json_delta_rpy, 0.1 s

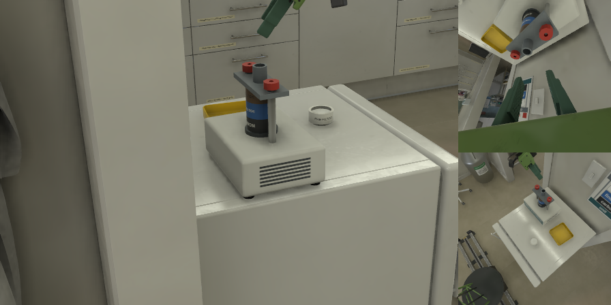R 1000 -61 301, 26 -53 -81, 68 70 -24, 42. Base. Camera 1713 962 627, -47 -78 -42, -84 54 -4

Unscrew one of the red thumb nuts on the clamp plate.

{"arm": {"position": {"x": 0.4, "y": 2.3, "z": -4.8}, "rotation": {"roll": 3.8, "pitch": -1.6, "yaw": -6.3}}}
